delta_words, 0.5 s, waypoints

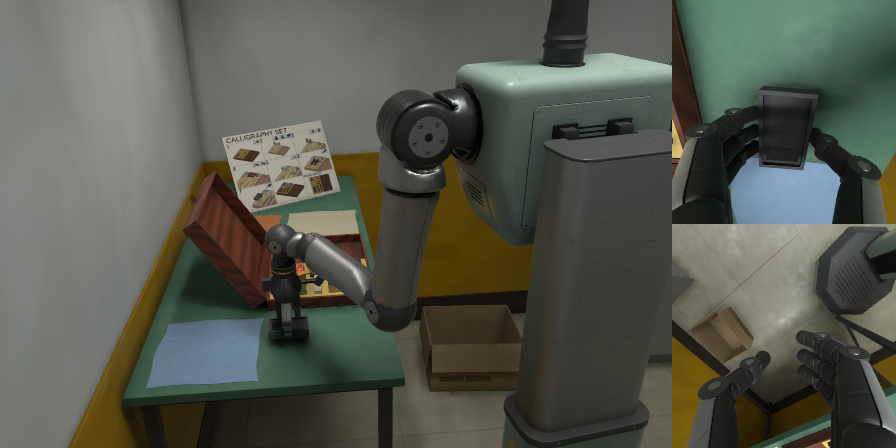R 506 701 1381, 0 100 0, -46 0 -89, 30, tips 0 -25 145, 23 23 147, 0 23 146, -23 23 146. L -150 817 1170, -1 100 2, 7 2 -100, 53, tips 0 36 145, 23 -34 147, 0 -34 146, -23 -34 146. Base. Camera 858, -2 42 91, 100 4 0

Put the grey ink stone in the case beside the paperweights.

R right 0 close 1t500500500i500500499m500500500r500499499 L right 39 up 44 away 19 tipright 1 close 15t500480495i500511498m500512498r500512498 B500500500
